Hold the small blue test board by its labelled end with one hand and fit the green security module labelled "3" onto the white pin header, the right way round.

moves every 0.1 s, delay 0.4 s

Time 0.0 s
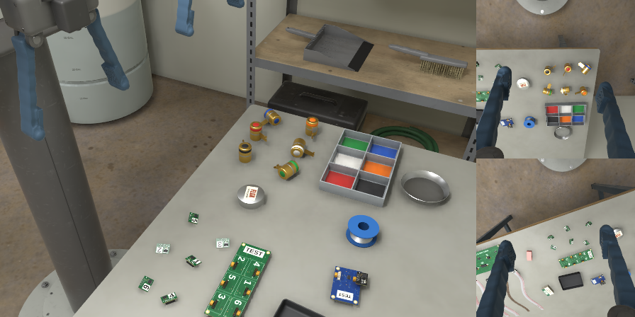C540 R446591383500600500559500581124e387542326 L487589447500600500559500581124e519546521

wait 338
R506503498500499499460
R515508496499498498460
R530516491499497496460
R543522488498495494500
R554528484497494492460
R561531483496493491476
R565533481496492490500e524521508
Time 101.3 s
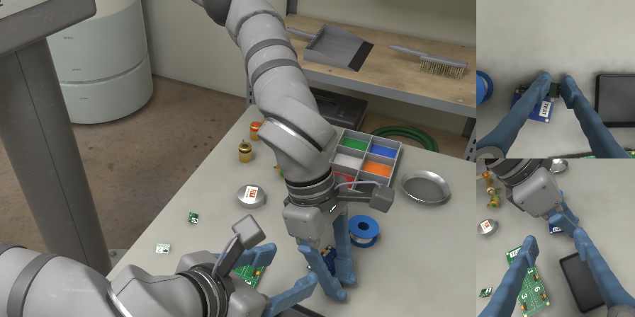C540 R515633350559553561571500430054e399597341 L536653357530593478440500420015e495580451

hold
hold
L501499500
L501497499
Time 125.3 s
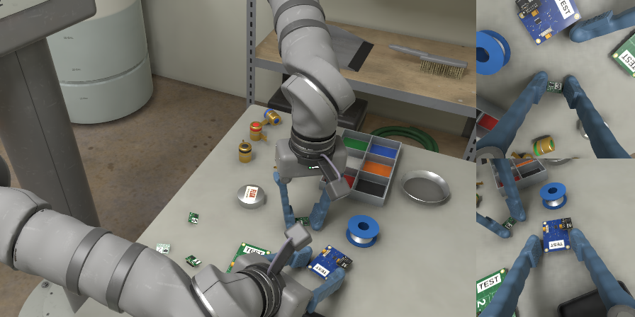C540 R530651365558553562573500431044e417598356 L525654389500600500401500488022e509568468

R500501500500500500490
R500501500500500500490
R501501500500500500490 L501501500
R501501500500500500490 L501499501
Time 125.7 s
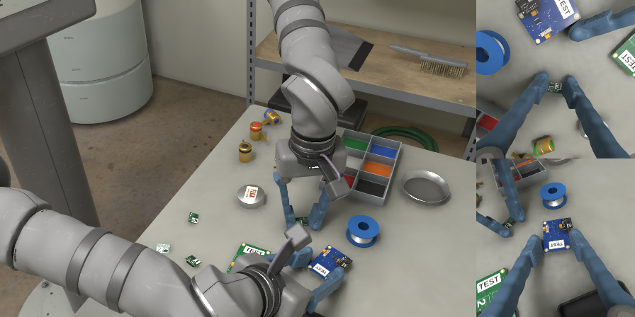C540 R530651365558553562573500431039e417598356 L525654389500600500401500488020e509568468

L501493501
L500485500
R500501500 L500480500
L500480500
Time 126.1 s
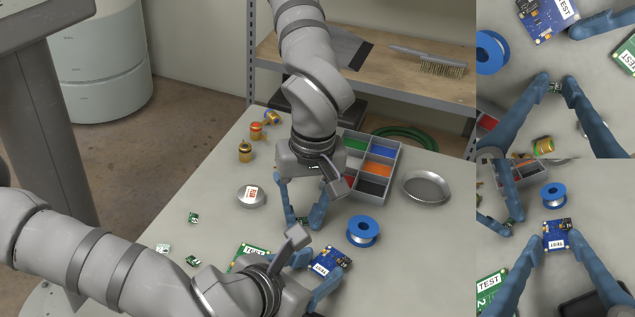C540 R530651365558552562573500431038e417598356 L525654389500600500401500488020e509568468

L500486500
L500492500
hold
hold
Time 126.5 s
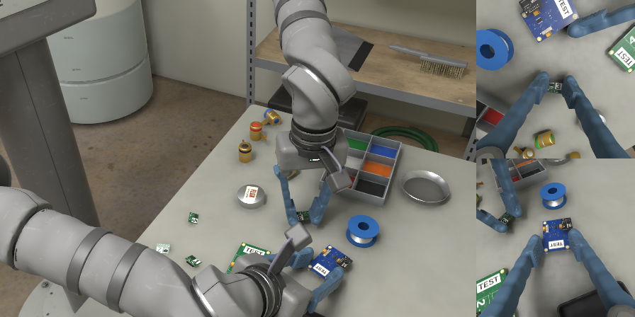C540 R530651365558552562573500431038e417598357 L525649389500600500401500488020e510565469

hold
hold
hold
hold
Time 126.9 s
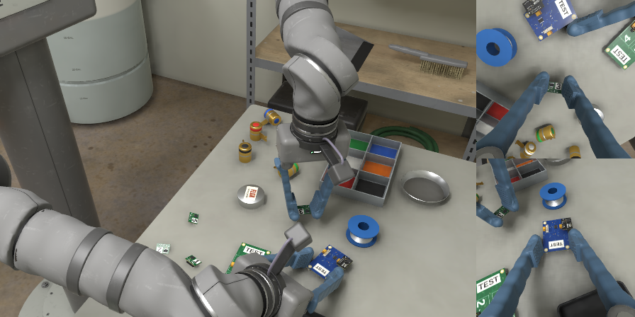C540 R530651365558552562573500431038e417598357 L525647389500600500401500488020e510564469

hold
hold
hold
hold
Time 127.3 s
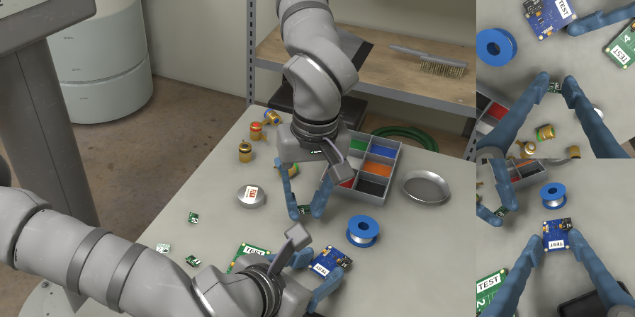C540 R530651365558552562573500431038e417598357 L525647389500600500401500488020e510564469

hold
hold
hold
hold
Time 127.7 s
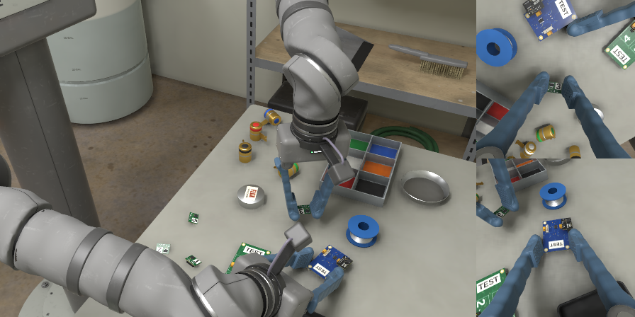C540 R530651365558552562573500431038e417598357 L525647389500600500401500488020e510564469

hold
hold
hold
hold
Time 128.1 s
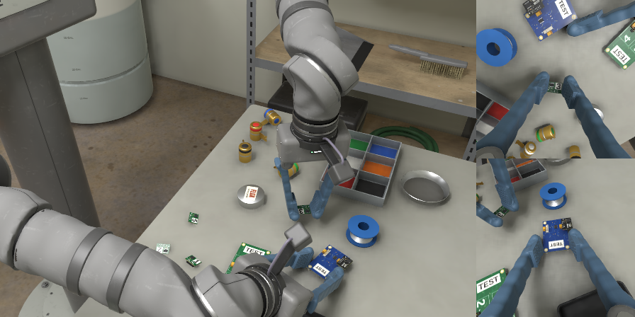C540 R530651365558552562573500431038e417598357 L525647389500600500401500488020e510564469

hold
hold
hold
hold
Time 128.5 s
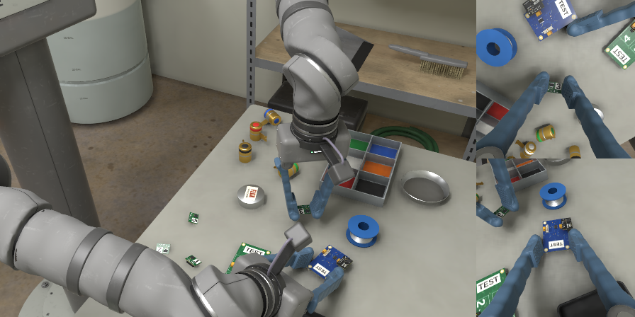C540 R530651365558552562573500431038e417598357 L525647389500600500401500488020e510564469

hold
hold
L501500497499497499500
L503499493498493498500
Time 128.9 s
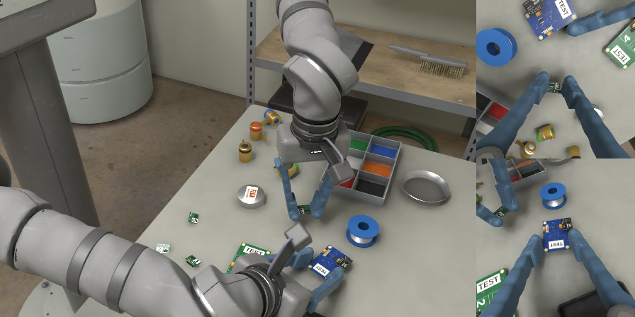C540 R530651365558552562573500431038e417598357 L525647389500600500401500488020e510564469

L506498487496487495500
L509496482493481493500e498506498
L512495477491476492500
L513495473488473491500
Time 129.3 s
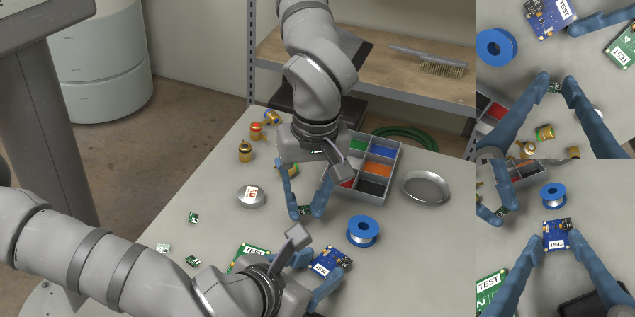C540 R530651365558552562573500431038e417598357 L526647388501600499401501486020e510564469

L514496472487471492500
L514498471486472492500
L514501474486474493500
L512503477487477494500
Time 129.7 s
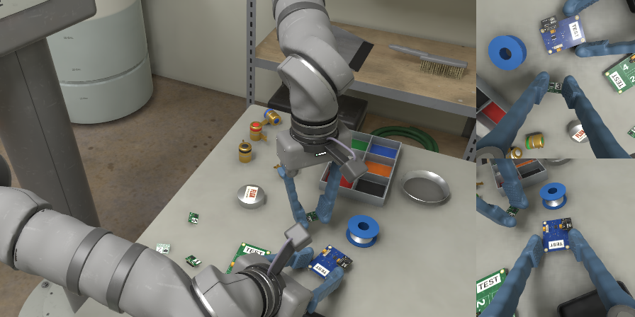C540 R530651365558552562573500431038e417598357 L529646382510599492407506463020e509565468

L508505482490482496500
L506504487493488497500
L503503492496493499500
hold
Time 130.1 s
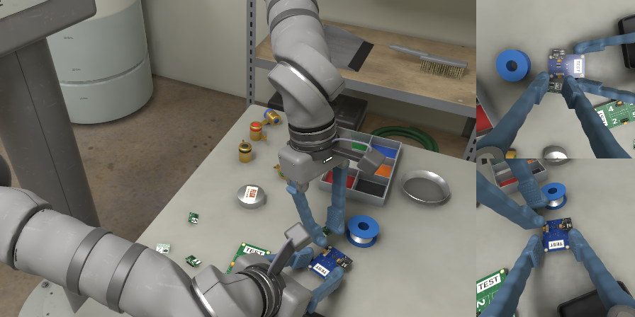C540 R530651365558552562573500431038e417598357 L533646374521596483423505436020e508569466

L501501499
hold
hold
hold
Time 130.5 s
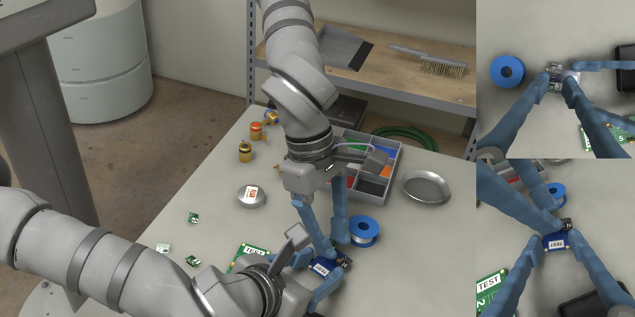C540 R530651365558552562573500431038e417598357 L535647370525595479431503428020e507571465

hold
hold
hold
hold
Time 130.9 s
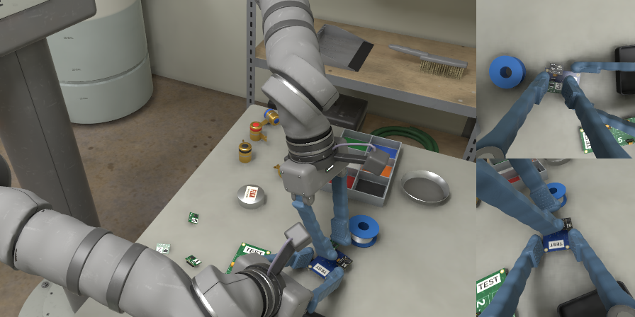C540 R530651365558552562573500431038e417598357 L535647370525595479431503428020e507571465

hold
hold
hold
hold
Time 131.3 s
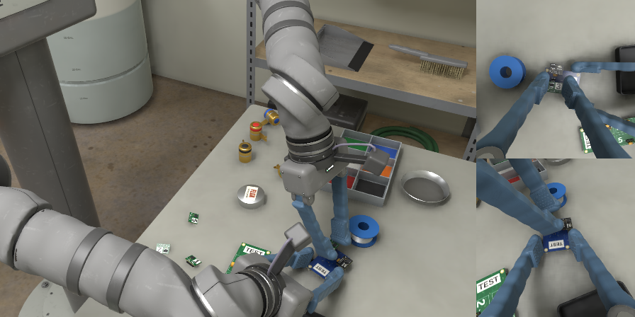C540 R530651365558552562573500431038e417598357 L535647370525595479431503428020e507571465

hold
hold
hold
hold
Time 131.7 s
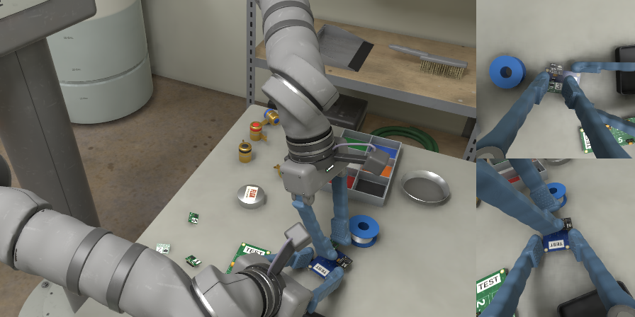C540 R530651365558552562573500431038e417598357 L535647370525595479431503428020e507571465

hold
hold
hold
hold
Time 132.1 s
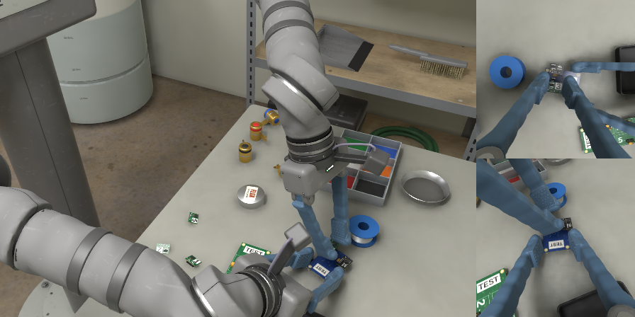C540 R530651365558552562573500431038e417598357 L535647370525595479431503428020e507571465

hold
hold
hold
hold
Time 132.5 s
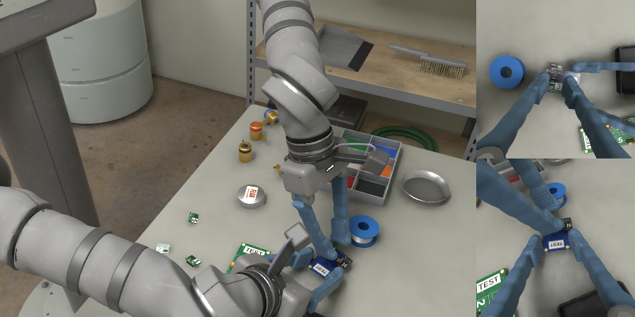C540 R530651365558552562573500431038e417598357 L535647370525595479431503428020e507571465

hold
hold
hold
hold
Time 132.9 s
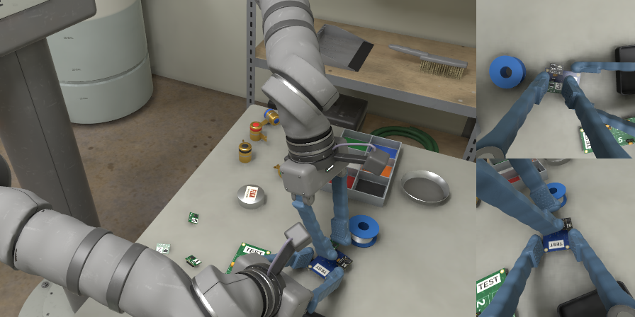C540 R530651365558552562573500431038e417598357 L535647370525595479431503428020e507571465

hold
hold
hold
hold
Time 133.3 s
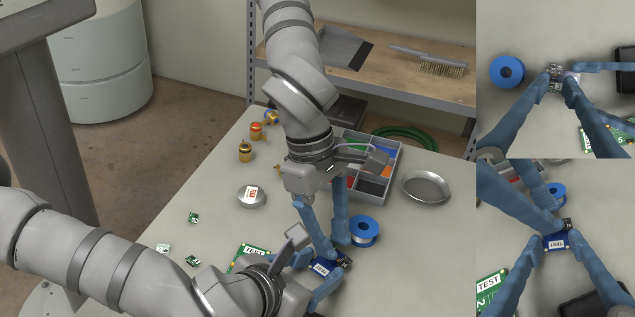C540 R530651365558552562573500431038e417598357 L535647370525595479431503428020e507571465

hold
hold
hold
hold
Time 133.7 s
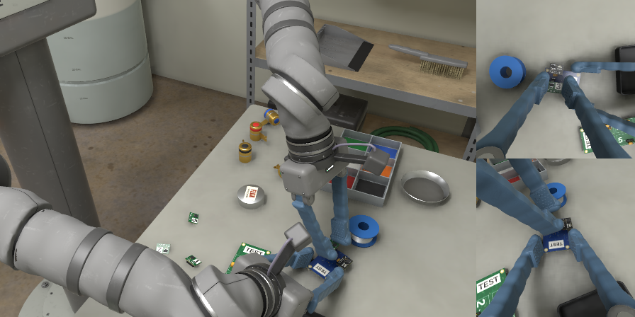C540 R530651365558552562573500431038e417598357 L535647370525595479431503428020e507571465

hold
hold
hold
hold
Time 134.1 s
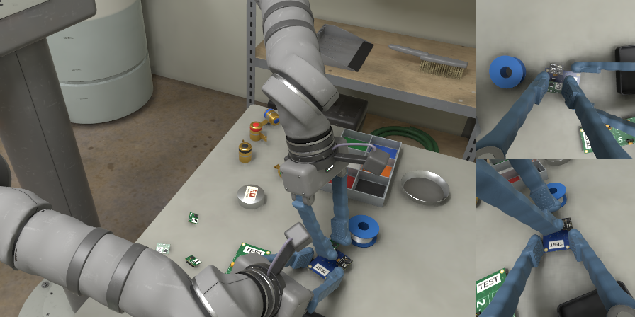C540 R530651365558552562573500431038e417598357 L535647370525595479431503428020e507571465

hold
hold
hold
hold
